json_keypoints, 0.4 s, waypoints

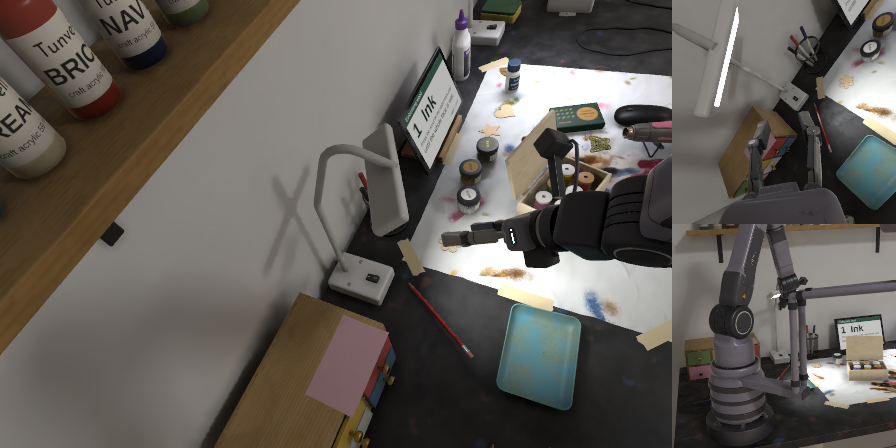R 397 56 282, 63 43 -64, 17 -89 -43, 38. Camera 140 203 736, 61 0 -79, -31 -92 -23
{"arm": {"points": [321.1, 4.2, 358.9, 391.7, 81.9, 294.0, 401.7, 30.4, 269.2]}}

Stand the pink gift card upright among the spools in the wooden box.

{"arm": {"points": [349.5, -0.5, 288.2, 383.9, 107.8, 243.8, 394.6, 81.5, 209.9]}}
